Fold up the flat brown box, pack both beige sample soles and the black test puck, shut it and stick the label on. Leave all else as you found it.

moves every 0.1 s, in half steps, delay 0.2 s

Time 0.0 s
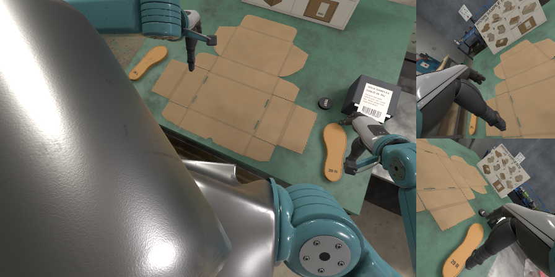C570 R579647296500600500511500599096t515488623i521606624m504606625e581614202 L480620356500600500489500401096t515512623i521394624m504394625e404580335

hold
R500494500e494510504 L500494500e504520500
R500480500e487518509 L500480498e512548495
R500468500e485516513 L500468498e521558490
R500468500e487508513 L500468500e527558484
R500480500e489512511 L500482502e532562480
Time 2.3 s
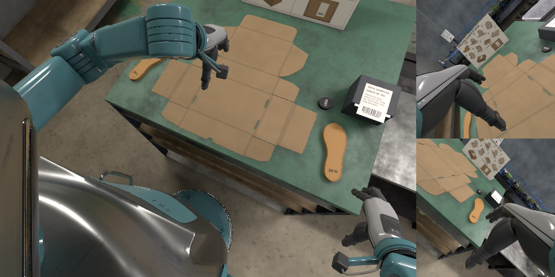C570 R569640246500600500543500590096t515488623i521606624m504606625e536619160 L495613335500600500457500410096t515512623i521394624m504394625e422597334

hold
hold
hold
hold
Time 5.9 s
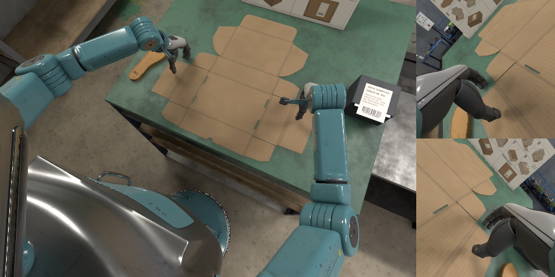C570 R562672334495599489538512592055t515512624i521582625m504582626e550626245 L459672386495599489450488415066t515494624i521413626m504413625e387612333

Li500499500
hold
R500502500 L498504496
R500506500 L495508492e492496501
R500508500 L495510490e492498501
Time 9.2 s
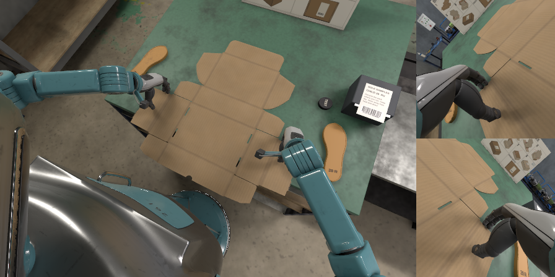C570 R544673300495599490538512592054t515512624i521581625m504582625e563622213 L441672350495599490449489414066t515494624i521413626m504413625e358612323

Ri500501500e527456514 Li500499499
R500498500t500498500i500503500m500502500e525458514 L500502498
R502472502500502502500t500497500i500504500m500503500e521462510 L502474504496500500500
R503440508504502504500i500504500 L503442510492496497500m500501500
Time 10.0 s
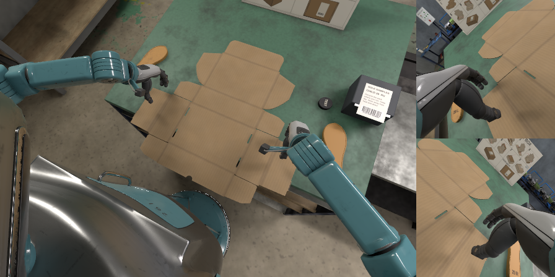C570 R544663301489599495540509591060t515509624i521585625m504584625e572608215 L442663352502598480454483413066t515494624i521412625m504413625e357608325

R484496505517508515500 L498490520474480478500
R482496505515508515500 L498490520474480478500
R475496506515508515500 L498492522473480480500
R469496508515508515500 L496494524473480480500
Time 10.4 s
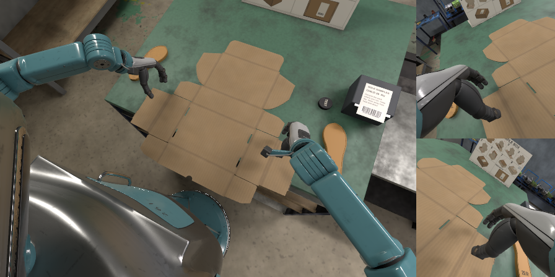C570 R541662302478597507545504589060t515509624i521585625m504584625e572609210 L442660355522590463464472411066t515494624i521413625m504413625e355606324

R465498509515510515500 L496494524473480480500
R461498511517510515500 L494494524476480478500
R457498511517508515500 L496496524476478478500
R453498512517508515500 L494498526473480480500
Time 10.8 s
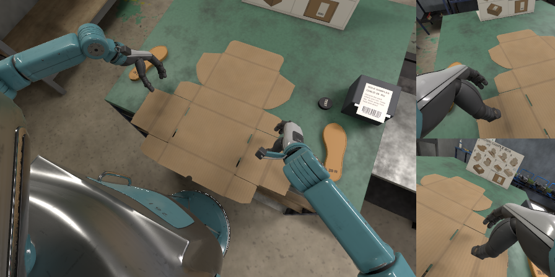C570 R533661305469593520551499586060t515509624i521585625m504584625e570612208 L442658360541577451471460413066t515494624i521413625m504413625e353606323

R447498514515508513500 L496498528473480480500
R443500514515508513500 L494498528473480480500
R439500513515508515500e471542508 L494498528473480480500
R435500515517508515500e465546509 L494500528474480478500
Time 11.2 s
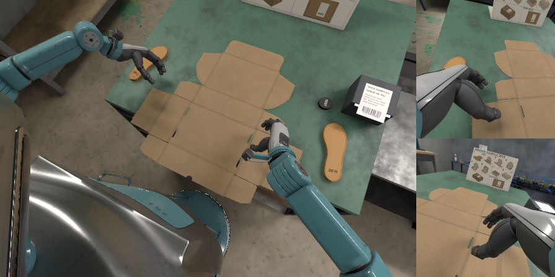C570 R522661308461586532556495583060t515509624i521585625m504584625e565620209 L442657365559559445477447418066t515494624i521413625m504413625e354608322

R430500517517508515500 L494502530476480478500
R427502516515508515500 L494502532475480480500
R423502516515508515500 L493500534473480480500
R418502518515508515500 L493502534473480480500
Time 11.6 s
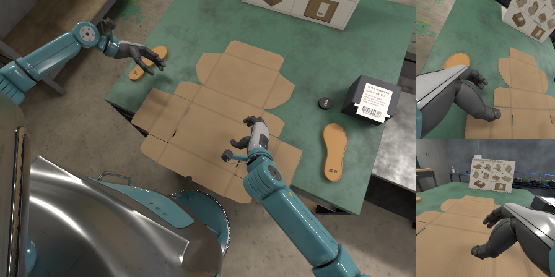C570 R507660312454577544561492578060t515509624i521585625m504584625e556631211 L441656371575538446479436426066t515494624i521413625m504413625e356612322

R412502517515510515500e423558512 L491504533473480480500
R408502517515510515500e415552511 L491504533473480480500
R404502519517508513500e407550509 L493504536473478480500
R398502518517508513500e399544508 L495504538475478480500
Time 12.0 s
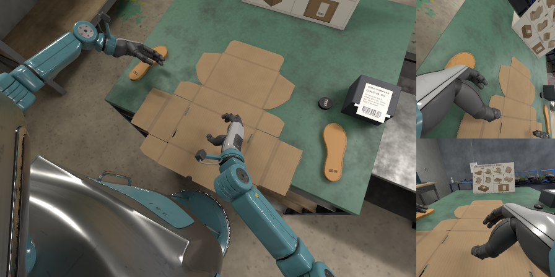C570 R489660316449566555568491573060t515509624i521585625m504585625e540643213 L440656379586516452479425437066t515494624i521413625m504413625e361616322

R394504518515508515500e393538506 L493504540475480480500
R396502518515508515500e395528506 L493502538475482480500
R433502511e430516503 L496502524483488487500
R474500504504502504500e472506500
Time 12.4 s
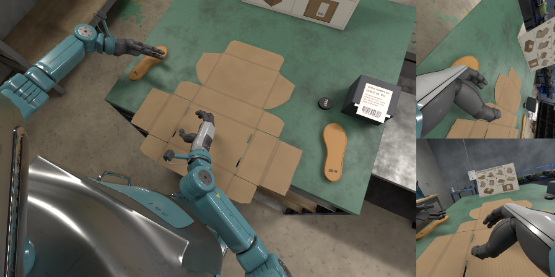C570 R467660320446554565573490568060t515509624i521585625m504585625e518651215 L439656387593494464475418449066t515494624i521413625m504413625e369619324

hold
hold
hold
hold
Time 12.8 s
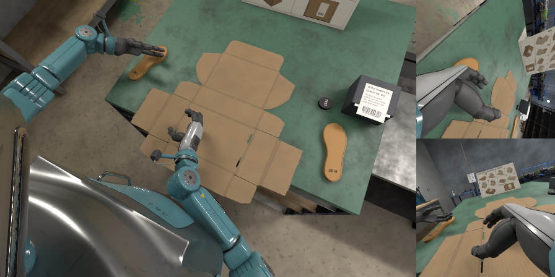C570 R464660321446552566574491567060t515509624i521585625m504585625e514652215 L439655389594491466475417450066t515494624i521413625m504413625e370619324

B499502496
B496507484
B492516466
B488524451
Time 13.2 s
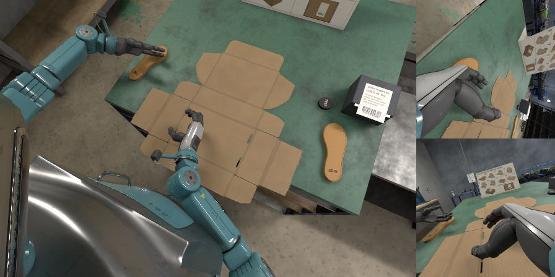C570 R464660320447552567575491566060t515509624i521585625m504585625e513652213 L441656389593492464474417451066t515494624i521413625m504413625e370619326

B486528442
B486528442
B488524449
B491517463
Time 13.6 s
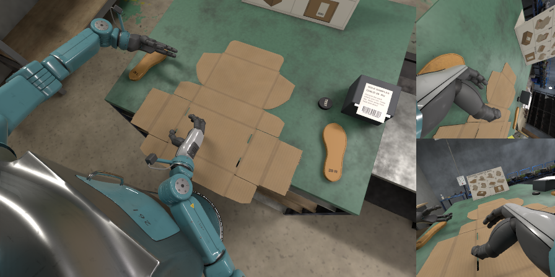C570 R466660316459552575584491553060t515509624i521585625m504585625e497652203 L454655387586491450466417456066t515494624i521413625m504413625e375619337

B496508481
L502500500
hold
hold
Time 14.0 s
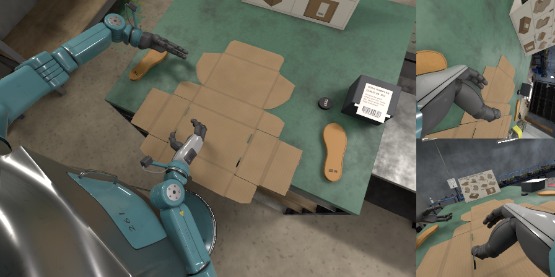C570 R467660314465552578588491546060t515509624i521585625m504585625e489652199 L460655386582491444463417458066t515494624i521413625m504413625e377619341

hold
hold
hold
R502532498 L500508498
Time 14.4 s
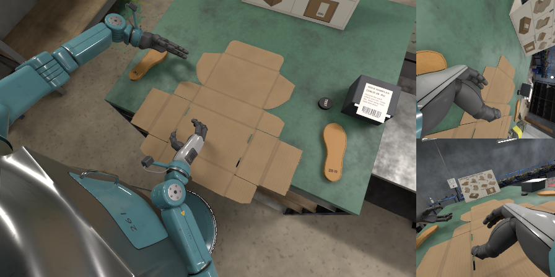C570 R467660314464552578588491547060t515509624i521585625m504585625e490652199 L460655386582492444463417458066t515494624i521413625m504413625e377619341

R504564498 L500514496500498500500
R502566498
R500548498e496500496 L500502498
R500526498e502500498 L500500500
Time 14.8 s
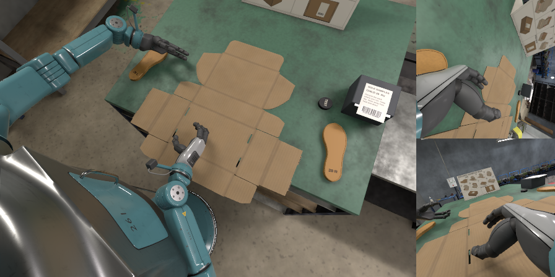C570 R468670314464552578588491547060t515509624i521585625m504585625e488652197 L460657385583492444463417458066t515494624i521413625m504413625e377620340

R502510500e502500500
hold
R500506500498500500500
R500506500500500498500
R500506496513500493500m498501501
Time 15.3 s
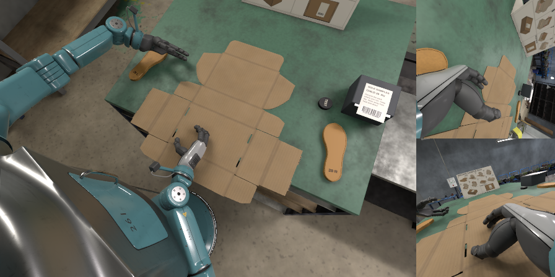C570 R468673314464551578588490547060t516509624i521585625m505584625e488652197 L460657385583492445463417458066t515494624i521413625m504413625e377620340

R498506494525500488500 L500500500502500498500
R496504494527500486500 L502502498513500493500
R494504494523500488500t496501500 L502504496525500488500
R496506496519500489500t494500500m501499499 L505506492531500484500
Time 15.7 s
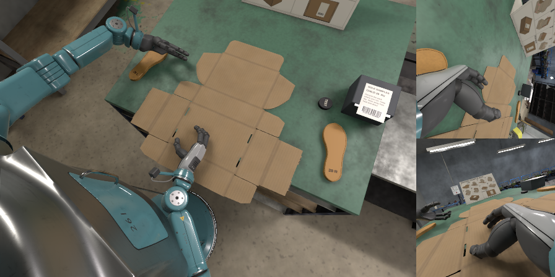C570 R468672313467542585587478545060t519510624i521585625m503585626e484652193 L460657385583492444462419455066t515494624i521413625m504413625e377620340

R498506498517500489500 L507506490531500482500
R500506500511502493500t492498500 L505506492521500490500
Rt491497500 L502504498508500497500
Rt491497500
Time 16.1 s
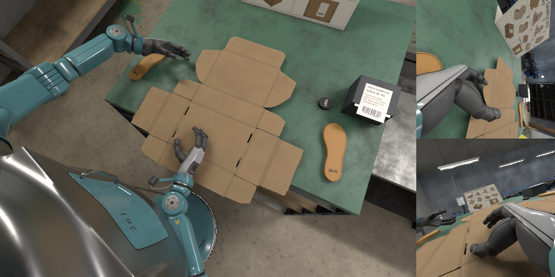C570 R467673312470534589585468541058t519511624i521585625m504584625e484652193 L461659383582495443454434440066t515494624i521413625m504413625e375624336

R502502502500500498500t492497500
Rt492497500m500500501
L504500498
R500504500t492497499 L519500491
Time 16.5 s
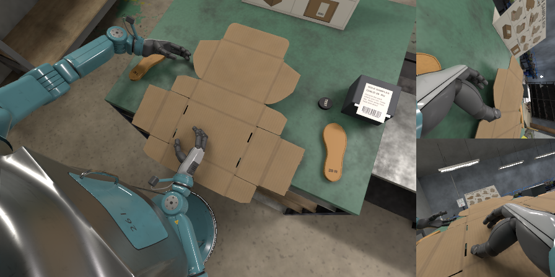C570 R467672313470534589585467541059t516510625i521585625m504584625e484652193 L461659384582495443454435440066t515494624i521413625m504413625e375625336

L535498483
Rt497500499i500498500 L546498479
Rt499505499i500495500m500498499 L546498478
Rt499504500i500496500 L546498478
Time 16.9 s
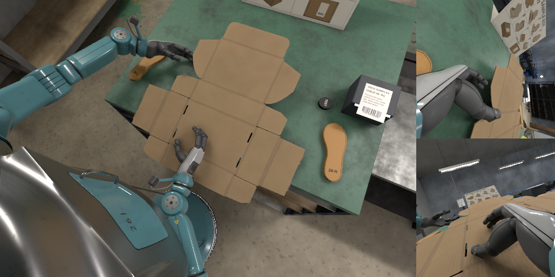C570 R467672313470533589585467541059t516510625i521584625m504584626e484652193 L467658381582495443454435440066t515494624i521413625m504413625e377626336

Rt498498500i500502500m500501500 L546498479
L548496480
Rt497495500i500503500 L544498479
Rm499501500 L527498488
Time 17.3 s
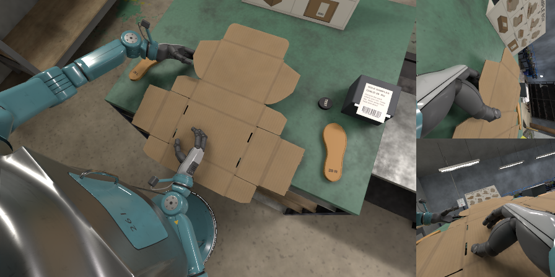C570 R467673312470534589585467541056t517512624i521583625m505584625e484652193 L477658376582495443454435440066t515494624i521413625m504413625e380627335

Rt496495500
Rm499501500
Rt495495500 Li500500501
R502504500498500500500m499502500 L498498500498500500500
R504504502492500503500t495495499 L496488500492498497500
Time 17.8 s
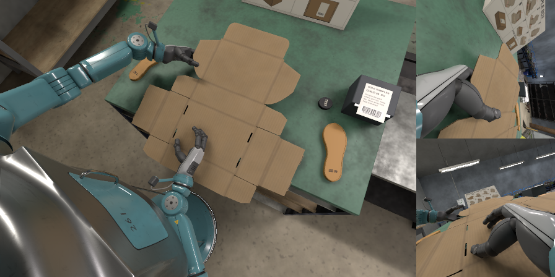C570 R467673313470534589585467541059t517510625i521584625m504584625e484652193 L481658374582495443454435440066t515494624i521413625m504413625e382628335

R504506504483502507500t494495499 L494474500484498495500e487490507
R504506504479502508500m499502501 L494466500478498496500e485488509
R504508504477500510500 L494460500478500498500i500501499e483486509
R506510506473500514500 L492456493476504502500e479482514
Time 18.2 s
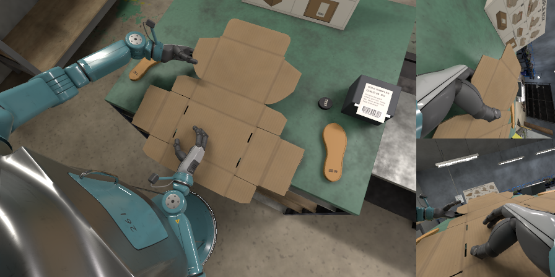C570 R467672313469540586586474543061t515508624i521584625m505584624e481652193 L480653374582488445453430446067t515494624i521412626m504413625e379626336

R506512506471500514500t497499500 L489448487479508506500
R502516504477500510500t500502500 L484448475498512500500i500503500
Rt503503500m497503502 L479448462519514489500
R500518502m496504502 L474454450529514484500i500503500
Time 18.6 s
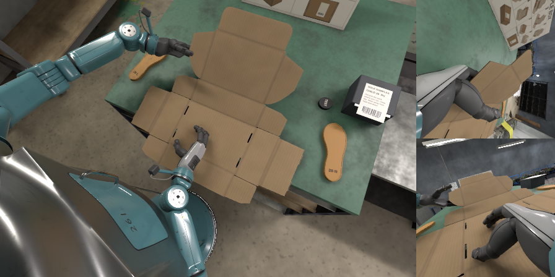C570 R468672314465550580588487546063t511506624i521584625m507583624e484653195 L477642371580483442452424456068t515494624i521411625m504411625e374622338

Rt503502500m494503502 L470460444531512482500m501503500
Rm495504502 L470474442531512482500m501504500
L470486442533512485500
Rm495503502 L470494442533510487500i500500501m500505500
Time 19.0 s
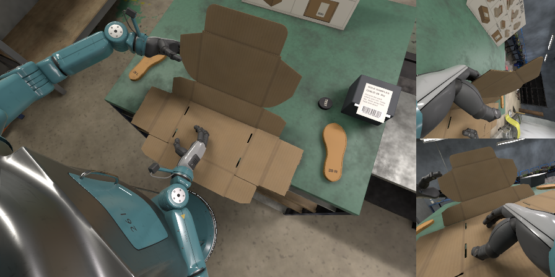C570 R468672314465551579588488546060t515509624i521584625m506584625e484653195 L471634359573489432440441446067t515494624i521414625m504410625e362622335

Rt500501501m495503502 L473496440533510487500i500499501
Rm495504502 L473498440535508487500i500499500m500505499
Rt499501501 L471502440535508489500e456494472
L469508437529508490500e454492470
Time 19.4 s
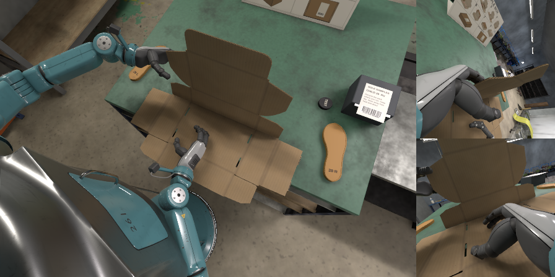C570 R468672314465551579588488546060t516509625i521584625m504584625e484653195 L465634346568500426432462437066t515494624i521413626m504412625e353622329

Rt499500500 L467514435523506492500
L465526433517504491500
L465538433515504491500
Rt498500499 L467550437515500489500m499502500
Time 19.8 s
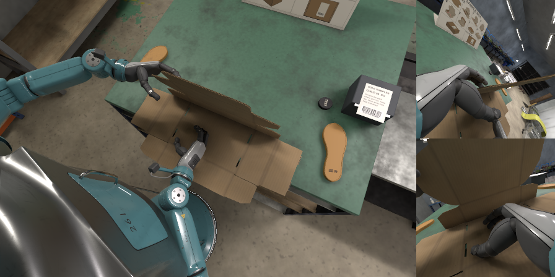C570 R468672314465550579588488546059t516510625i521584625m504584626e484652195 L457637332565510425428479434066t515494624i521413625m505413625e343621322

L470556444517498485500
Rm496505501 L476558454519500483500m499501501
L483552467521502484500m499500501
L491534483515504491500
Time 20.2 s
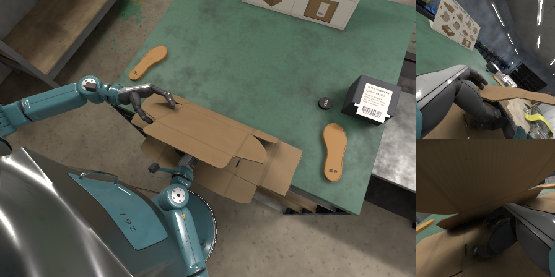C570 R468672314465550579588488546059t515510624i521584625m504584626e484652195 L451648320567513427427495432065t515494624i521413625m504415625e339630304

Rt499499500 Lm499499500
Rm496504500
L502504500500500500500m499499500
hold
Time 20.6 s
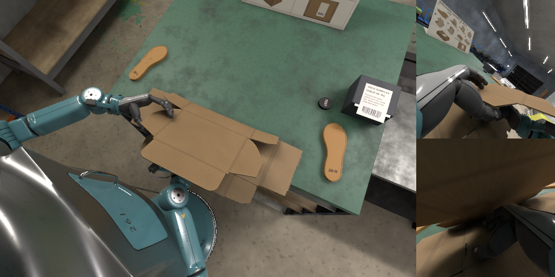C570 R467672314465550579588488546059t515510624i521584625m504584626e484652195 L449652317567515427426504433066t515494624i521413625m504414625e341633299

Rt498499500
Rm496504501 L502502502
Lm499499500
Rt498498500
hold
Lm498500500
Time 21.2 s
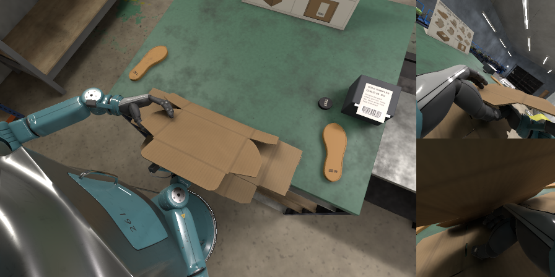C570 R467672314465550579588488547060t515510624i521584625m504585625e484652195 L449652317567515427426504433066t515494624i521413625m504412625e341634298

hold
Rm497504502
Rt498498501
Lm499501500
hold
Rt498498500m497505501
Lm499502500
Rt498498499
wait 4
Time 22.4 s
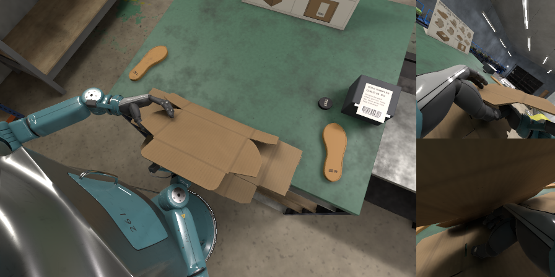C570 R468672314465550579588488546060t515509624i521584625m504584625e484652195 L450652317567515427426504433067t515494624i521413625m504412625e341634298

L512478521489500507500m500503500
L523456542481500515500
L528446554479500516500
L528452556477498516500
Rm497505501 L531462561475498516500m499500500e518460580
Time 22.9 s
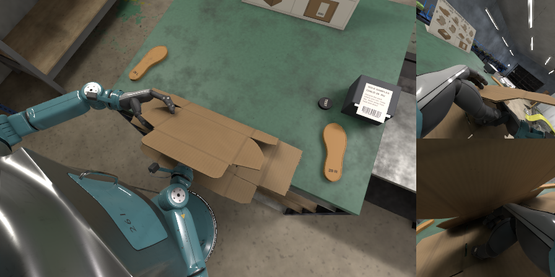C570 R468672314465550579588488546060t515509624i521584625m504584625e484652195 L452646322566513426426494433065t515494624i521413625m504414625e341629310

L533474567475498516500m500499500
Rt497498500 L535488571477496514500
L535498571477496512500
Rt497499500 L535502571479496510500m500499500
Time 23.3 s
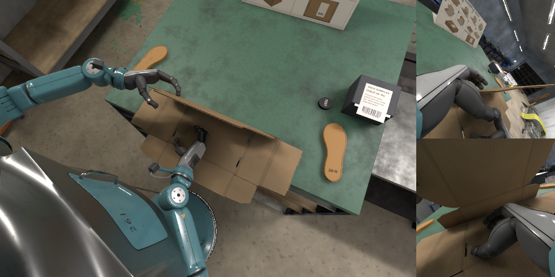C570 R468672314465550579588488546060t515509624i521584625m504584625e484653195 L459638335565507425428474435066t515494624i521413625m504414625e347623324

L532502573479496508500
L517502570479494508500
L497504566481494509500
L461504561489496507500
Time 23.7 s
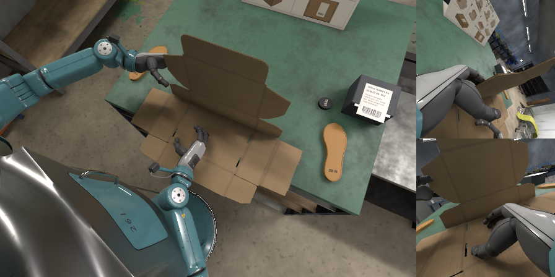C570 R468672314465550579588489546060t515509624i521584625m504584625e484653195 L466638350567499426432459439066t515494624i521413625m504413625e358624331

Rm498505500 L431504559
L414504553
L418504548
L448504530
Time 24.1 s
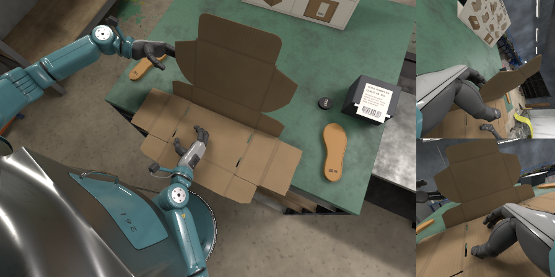C570 R467672314465550579588489547060t515509624i521584625m504585625e484653195 L456639363569497428435452440066t515494624i521413625m504413625e355621332

Rm497505501 Le496492504
L500500502
hold
R502512500t498502500i500497500m498500501 L498502496502502500500t500502500i500498500m500498500
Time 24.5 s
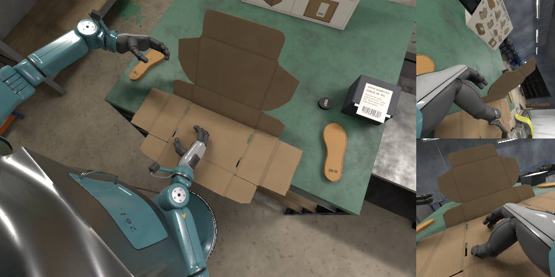C570 R467672314464550579588489547060t516509624i521584625m504585625e484652195 L447639368569497428435453440066t515494624i521413625m504413625e353619332

R502502500t499508500i500491500m499493501 L484506477512508499500
R502488500t499512500i500488500m500488501 L467506455524516498500
R500476500t500511500i500489500m500488500 L458506443530520498500
R498468500t501503500i500495500m500494500e513498507 L458506441532522499500
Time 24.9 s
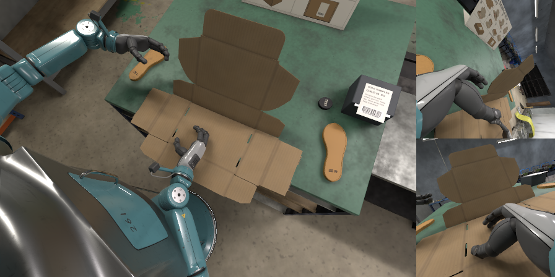C570 R468672314465551578588490546052t515513625i521579625m504583626e484652195 L444640364566501425433456440069t515495624i521411625m504411625e349618330

R500468500t500503500i500497500m500496500e515498507 L464506443532522499500
R502470500t500503499i500497499m500498499e510500505 L468506447530520498500
R500474500t501516496i500489497m500493498 L472504450530520498500
R500476500t500501500i500500501m500499500 L474504454530522498500
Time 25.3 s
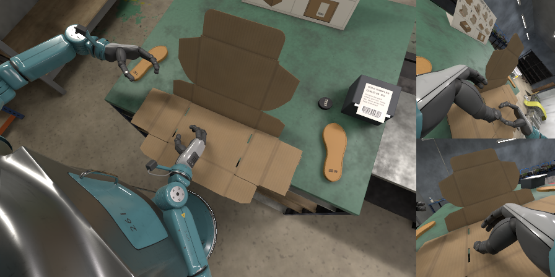C570 R468666314465552578588490546036t515521625i521571625m504572626e486652196 L436642352554519418424471442070t515495624i521411625m504411625e340613326

R500478500t501507499i500496500m500497500 L479504458532522499500e478472496
R500482500t500494502i500506502m500502501 L485502465532520499500e482474499
R500484500t500496501i500504500 L488502473530520498500
R500490500 L491502481530522498500
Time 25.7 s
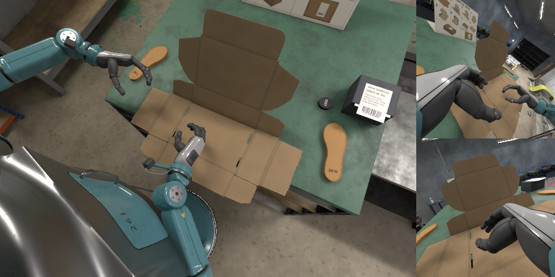C570 R468661314465552578588490546024t515528623i521566625m504569625e487652197 L430643342542538418415485449070t515495624i521411625m504411625e335608325

R500494500499498492500 L497500488530522498500
R502496500495494484500 L503498492532520499500
R504498496494492477500 L508498495532520499500
R509498493492492473500 L515498493530520498500
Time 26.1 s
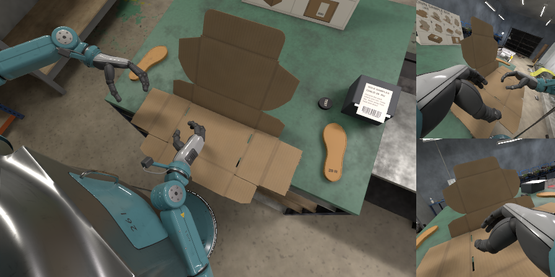C570 R468659314466554577587487547032t515524624i521570625m504570625e488652198 L428644339531556423408496461070t515495624i521411625m504411625e335606325

R515498487492492471500 L523498490530520500500
R517498483492492471500 L529498488532520500500
R522498480492492469500e539490493 L533498489532520499500
R524498478494490469500 L537500487530520498500
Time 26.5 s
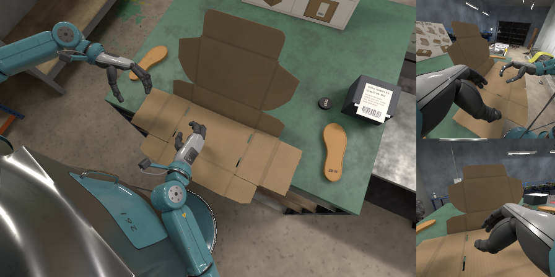C570 R470659311473564572580474554032t515524624i521571625m504570625e493651198 L432644338520573434403504475070t515495624i521411625m504411625e338606329

R528500474492490471500 L545500485530520498500
R532498470492490471500 L553498486532520499500
R537498467492492471500 L559498489532520497500
R539500465492492471500 L563498489532520497500
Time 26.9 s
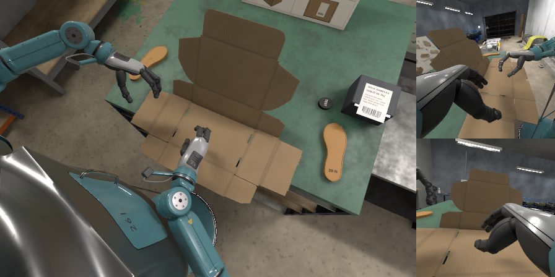C570 R476659306483572567569460560032t515524624i521571625m504570625e502649194 L440645335512586450401509491070t515495624i521411625m504411625e346611332

R541500463492492469500e550474470 L569498489532520499500
R543500459492490469500e553470468 L575498492532520499500
R547500458492490471500e551466462 L581500496532520499500
R548500456492492471500e549462458 L586500501532520499500
